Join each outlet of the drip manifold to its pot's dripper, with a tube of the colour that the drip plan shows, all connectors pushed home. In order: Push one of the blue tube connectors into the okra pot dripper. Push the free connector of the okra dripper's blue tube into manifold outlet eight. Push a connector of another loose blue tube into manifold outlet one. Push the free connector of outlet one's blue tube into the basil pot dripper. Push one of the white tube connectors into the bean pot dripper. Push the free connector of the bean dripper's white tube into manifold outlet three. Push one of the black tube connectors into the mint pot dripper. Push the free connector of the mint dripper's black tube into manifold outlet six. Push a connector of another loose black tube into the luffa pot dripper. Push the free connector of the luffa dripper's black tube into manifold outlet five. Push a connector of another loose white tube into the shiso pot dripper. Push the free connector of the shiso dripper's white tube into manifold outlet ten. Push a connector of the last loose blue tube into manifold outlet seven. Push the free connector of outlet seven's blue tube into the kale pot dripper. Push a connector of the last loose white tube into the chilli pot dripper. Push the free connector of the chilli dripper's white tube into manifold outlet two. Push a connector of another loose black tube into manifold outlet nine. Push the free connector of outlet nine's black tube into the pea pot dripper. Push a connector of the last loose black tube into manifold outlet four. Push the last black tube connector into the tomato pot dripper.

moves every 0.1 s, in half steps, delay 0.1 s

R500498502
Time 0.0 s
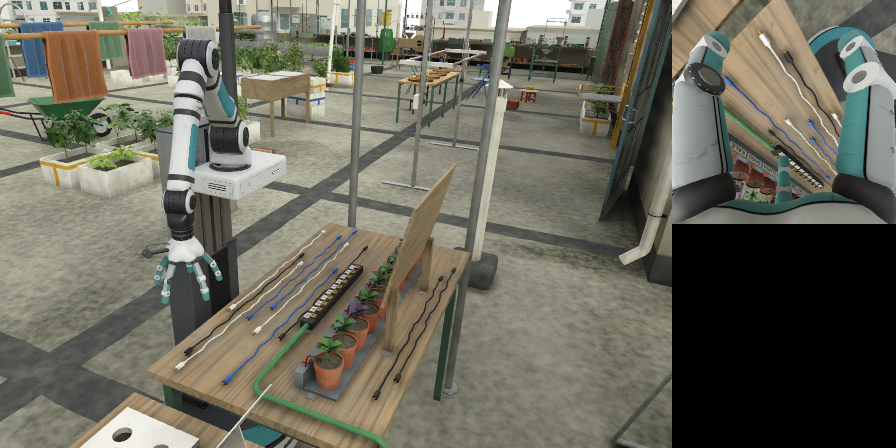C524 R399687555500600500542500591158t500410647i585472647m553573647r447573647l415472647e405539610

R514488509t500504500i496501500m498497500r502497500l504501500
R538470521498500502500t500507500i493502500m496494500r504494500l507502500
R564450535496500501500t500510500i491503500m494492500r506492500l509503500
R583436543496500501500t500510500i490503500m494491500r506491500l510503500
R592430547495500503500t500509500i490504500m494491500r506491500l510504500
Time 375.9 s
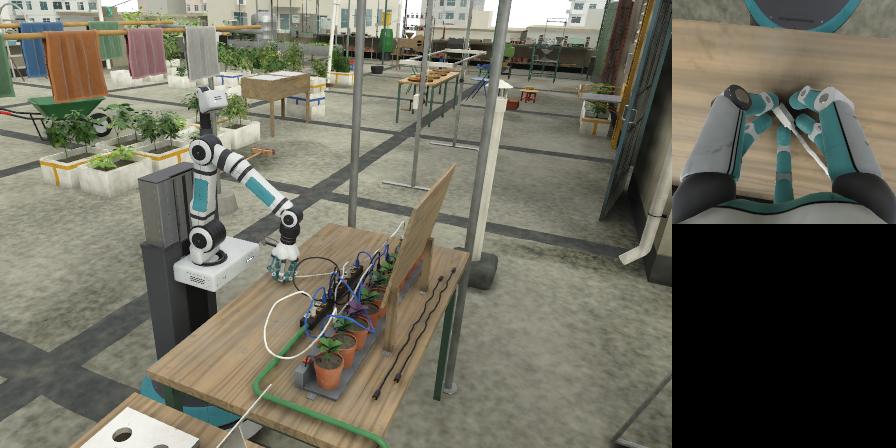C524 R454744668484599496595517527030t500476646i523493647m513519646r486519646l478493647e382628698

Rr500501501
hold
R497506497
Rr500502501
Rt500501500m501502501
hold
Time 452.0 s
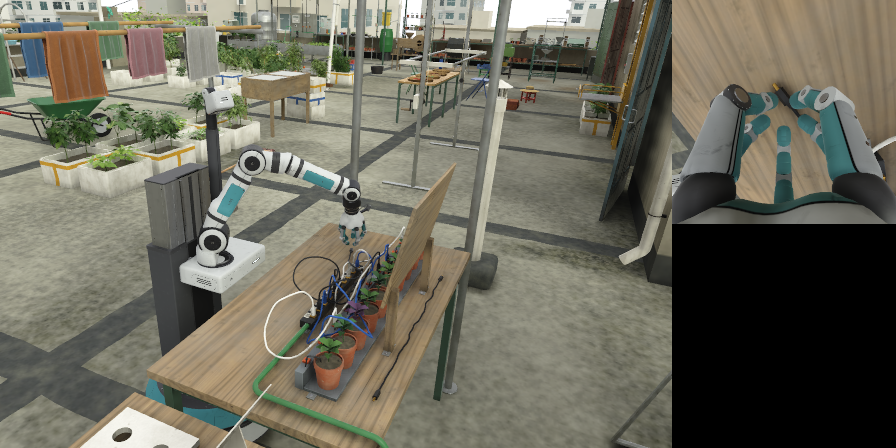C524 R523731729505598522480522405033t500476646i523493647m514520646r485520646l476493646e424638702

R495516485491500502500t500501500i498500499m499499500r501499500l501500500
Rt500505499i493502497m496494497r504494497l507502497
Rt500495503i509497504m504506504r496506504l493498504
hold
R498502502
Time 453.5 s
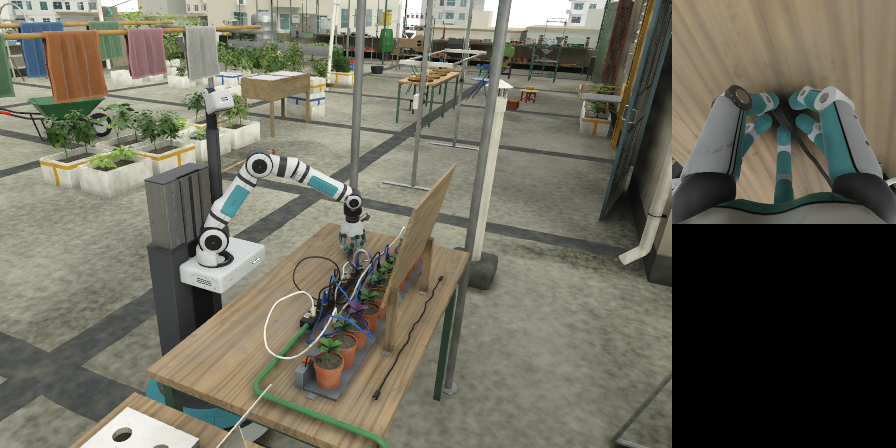C524 R523744732502599516486516402030t500476647i522493646m513518646r486519646l478493647e429642705

hold
hold
Rm501501501
R498500500i499500501m500500501r501500501l502500500
Ri496501500m498497500r503497500l505501500
Rm497496500
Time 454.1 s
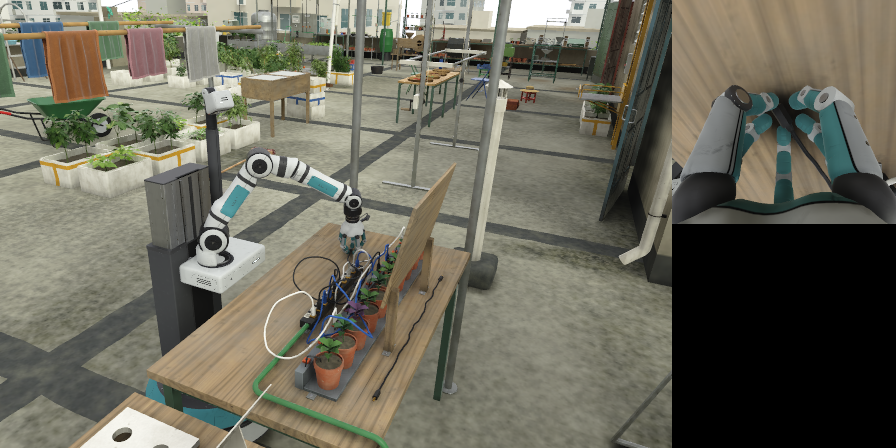C524 R523744732502599516486516402029t500476647i522493647m513518647r487518647l479493647e429642705

Ri495502500m497496500r503496500l505502500
Ri496502500m497496500r500501500l505502500
Ri496502500m500501500r499501500l505502500
Ri495502500m500501500l505502500
Ri495502500l501500499
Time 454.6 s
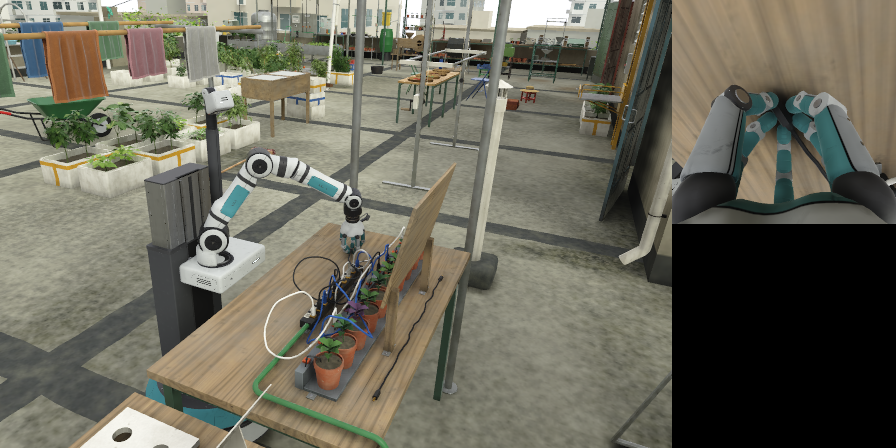C524 R523744732502599516486516402026t500476647i516495647m511515647r488517646l484495647e429642705

Ri495501500
Ri494502500
Rt500503499i496501498m498497499r502497499l507502498
Rt500504498i496501497m498496498l507502497
R497500497502500498500
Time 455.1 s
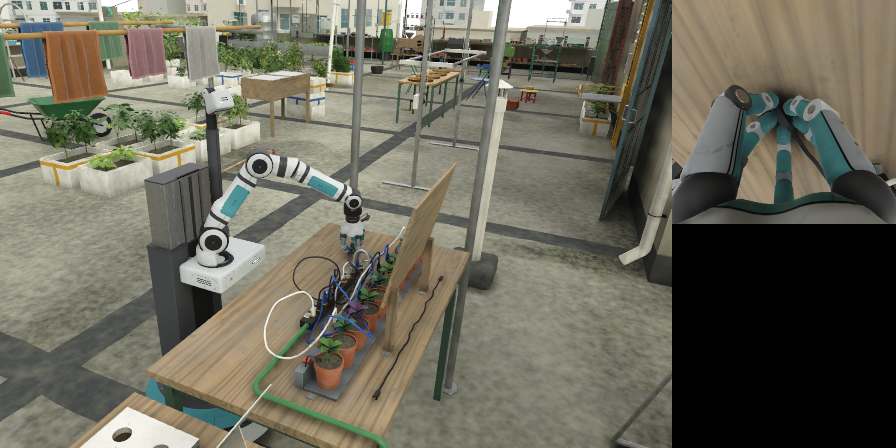C524 R523744732502599516486516402026t500476647i512496648m511515647r487517646l485495647e429642705

R497496495513500497500m498497498
R497492495521500497500
R497492493528500496500l505501498
R497494493526500495500
R497496495517500498500
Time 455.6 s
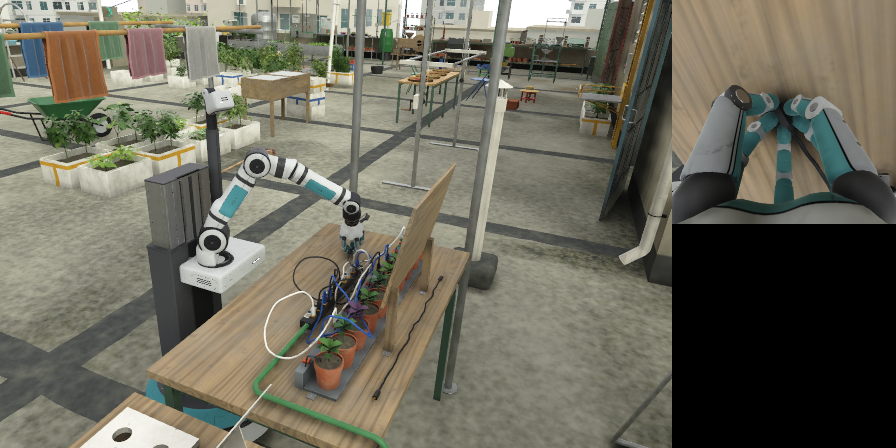C524 R523743731505595532486532406025t500477646i513496647m511514646r488517646l485496647e428641702

hold
hold
hold
Rt500511495i483505489m490487491r510487491l519506489
Rt500524485i467510472m480473475r520473475l535511471
Rt500535474i456514451m473464456r527463456l546514450
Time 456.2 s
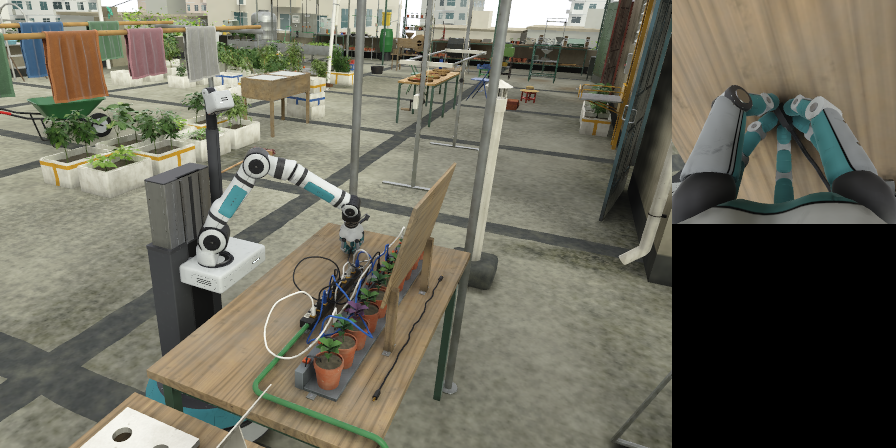C524 R523743731505593536486537408023t500478646i512496646m510514646r488516646l486496647e428640701

Rt500528477i458515450m472466454r527465456l544517448
Rt500523481i458515450r526468458
R498500500m473468456r526469459
R496488499
R496472499
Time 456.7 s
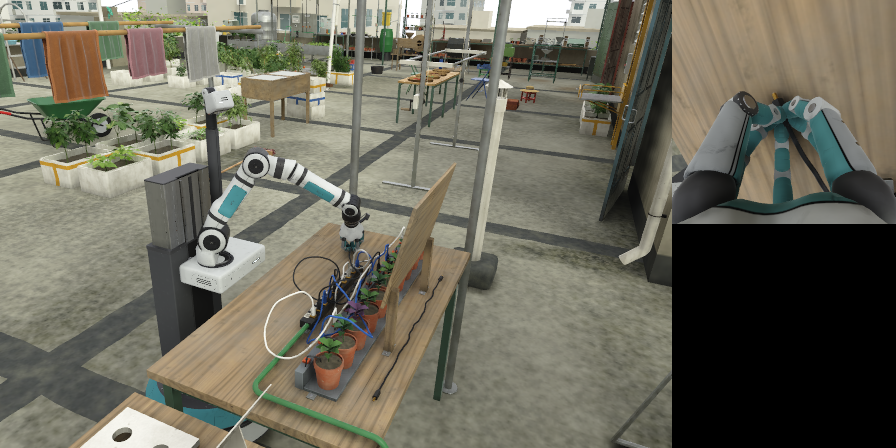C524 R523742732505593537486537408006t500492639i509496644m509508643r490508642l489495645e428640701

R496452499
R498440500
R498458500
R498482498
hold
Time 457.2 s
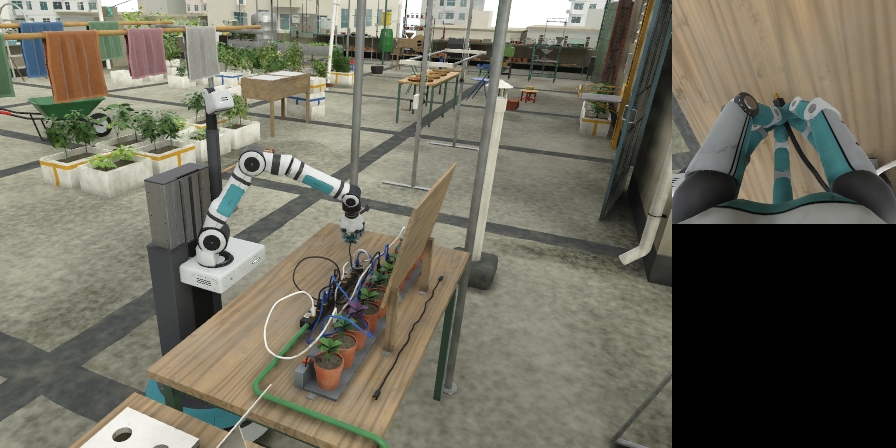C524 R523732732505593536486537408005t500493638i509497644m509507642r490508642l490495645e424638701

R498498500
hold
hold
R495470485
R491442467498500500500
R484422445493492496500
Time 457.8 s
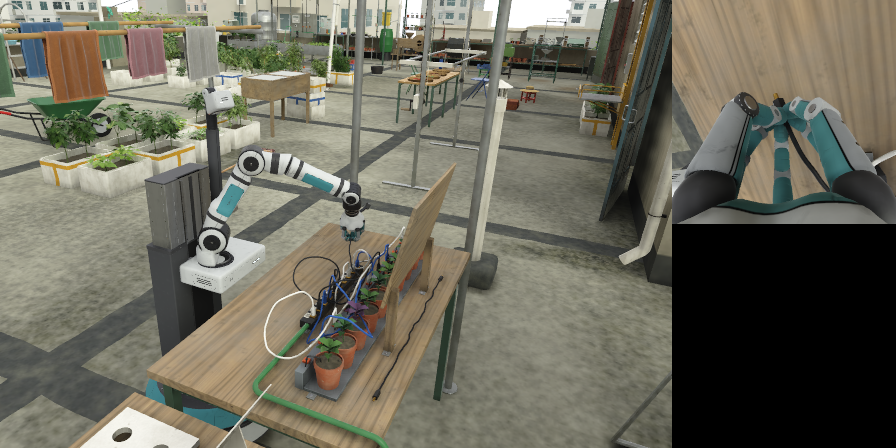C524 R523726728505593536486536408005t500493638i509497644m509507642r490508642l490495645e422637700

R480418426489484493500
R477422409485482493500
R475432400483480492500
R474442396483480492500
R472450393483480492500
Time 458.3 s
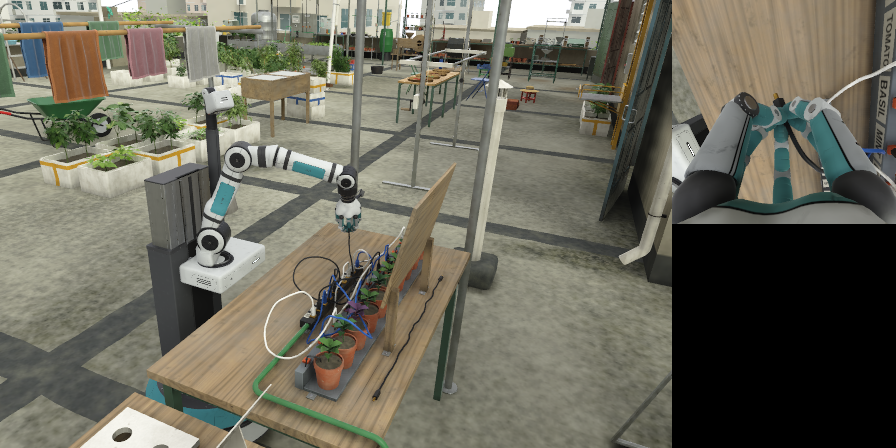C524 R518708707507596526503526403005t500493638i509497644m509507642r490508642l490495645e413633696

R473456392483480492500
R471460389483480492500
R472466385484480490500
R470470385483480492500
R470472385483480492500
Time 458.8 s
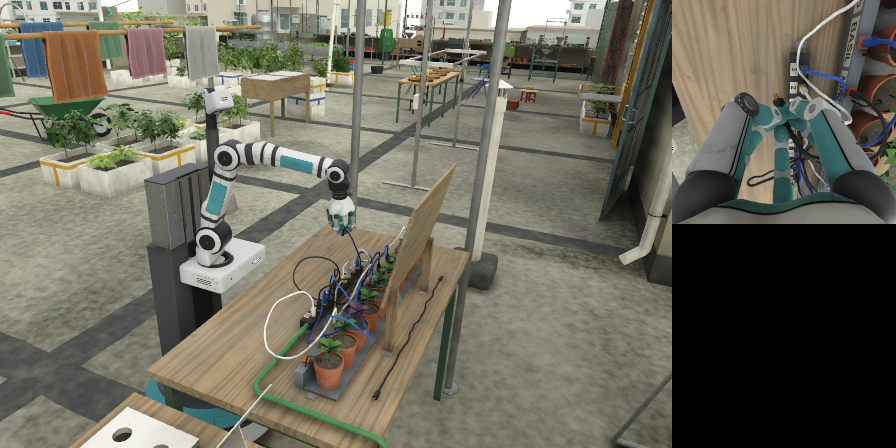C524 R511698676512598514523511403004t500493638i509497644m509507642r490508642l490495645e405631692

R472474385483480492500
R470478385483480492500
R470480385484480490500
R471484383482480490500
R471486383481480492500
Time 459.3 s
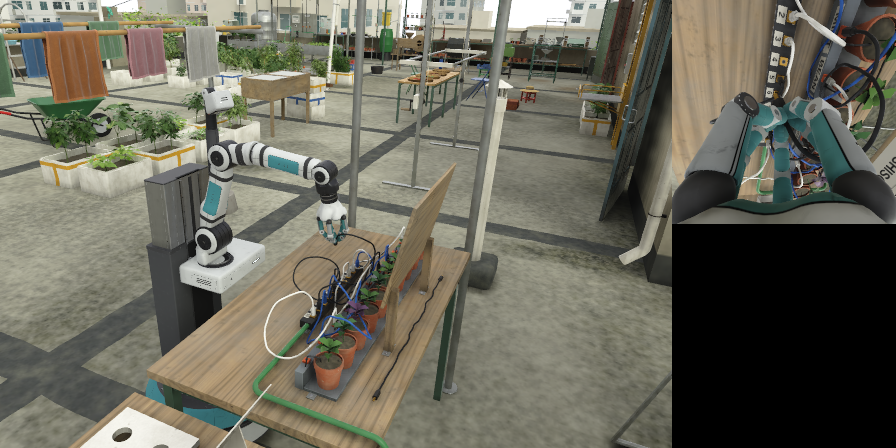C524 R504692644518598502541494409004t500493638i509497644m509507642r490508642l490495645e402630689

R471488383483480492500
R471488383484482490500
R469492382484482490500
R471494383483480492500
R471496383481480492500
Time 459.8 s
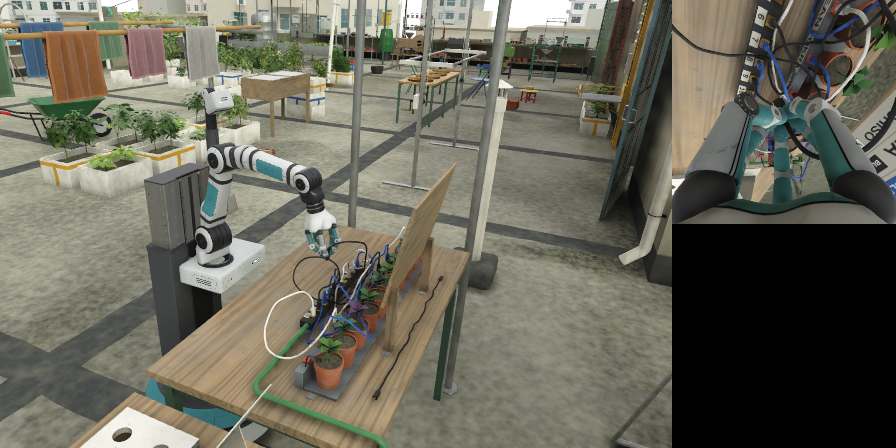C524 R496689609528596491557476422004t500493638i509497644m509507642r490508642l490495645e402632681

R471498383481480492500
R471498383484480490500
R471500381484480490500
R471504381483482492500
R473508383483482492500
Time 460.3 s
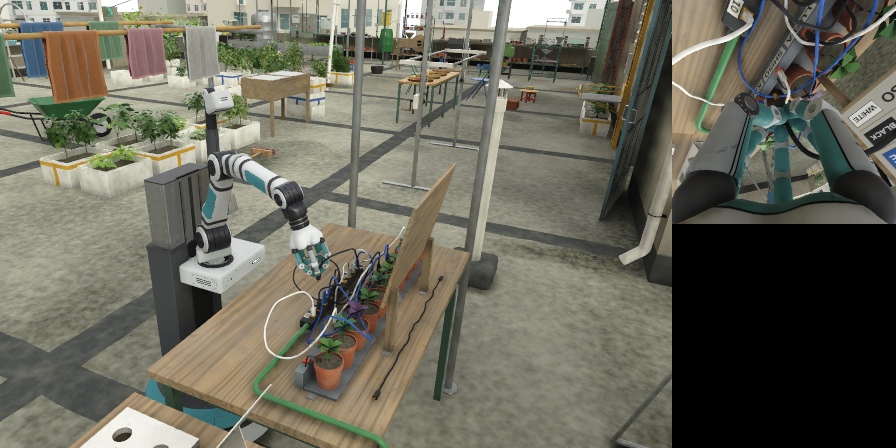C524 R490689579537592484567462437004t500493638i509497644m509507642r490508642l490495645e404635671

R475510384482480490500
R475512384482480490500
R474518386484480490500
R478528387484482490500
R484544396485486493500
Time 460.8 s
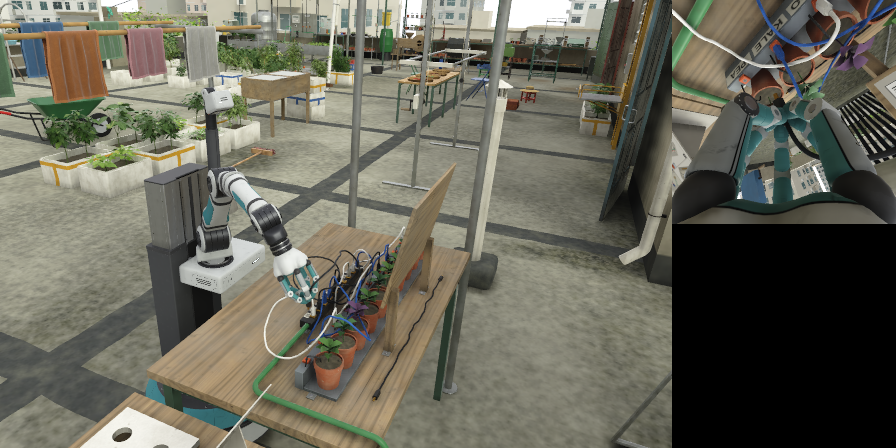C524 R484694547548585479574448457004t500493638i509497644m509507642r490508642l490495645e407644653

R491560412489490495500
R500570447495494497500
R504570480
R506560499
R505548503
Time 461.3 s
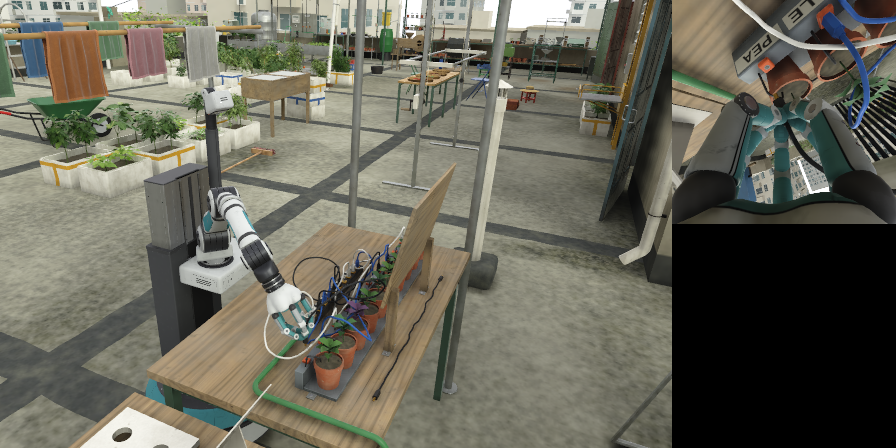C524 R484712531552582477575443465004t500493638i509497644m509507642r490508642l490495645e409656638

R502526502
R499508504
hold
hold
R500496502
hold
